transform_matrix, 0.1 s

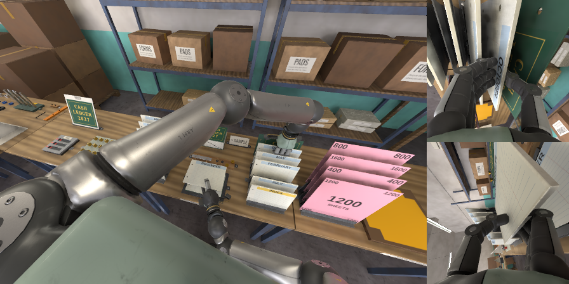R 424 209 130, 77 61 -19, -15 -12 -98, 0, tips 0 10 133, 23 28 148, 0 28 147, -23 28 147. L 674 -86 257, 26 -1 -96, 95 20 25, 7, tips 0 14 145, 23 -9 147, 0 -10 147, -23 -11 147. Base. Camera 127 32 820, 60 27 -75, 41 -91 0
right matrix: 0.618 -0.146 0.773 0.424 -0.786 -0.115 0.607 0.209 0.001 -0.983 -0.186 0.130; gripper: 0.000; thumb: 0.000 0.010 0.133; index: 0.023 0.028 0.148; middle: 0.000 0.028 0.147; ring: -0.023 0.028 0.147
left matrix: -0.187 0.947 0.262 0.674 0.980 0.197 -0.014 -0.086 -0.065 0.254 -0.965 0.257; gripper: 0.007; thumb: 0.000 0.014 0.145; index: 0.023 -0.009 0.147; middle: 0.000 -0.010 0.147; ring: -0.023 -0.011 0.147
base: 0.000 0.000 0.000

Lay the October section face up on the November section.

right matrix: 0.618 -0.143 0.773 0.425 -0.786 -0.114 0.607 0.208 0.001 -0.983 -0.183 0.127; thumb: 0.000 0.021 0.124; index: 0.023 0.017 0.146; middle: 0.000 0.014 0.143; ring: -0.023 0.015 0.143
left matrix: -0.186 0.946 0.265 0.674 0.980 0.197 -0.016 -0.085 -0.068 0.257 -0.964 0.257; gripper: 0.000; thumb: 0.000 0.013 0.145; index: 0.023 -0.010 0.146; middle: 0.000 -0.006 0.147; ring: -0.023 -0.007 0.147
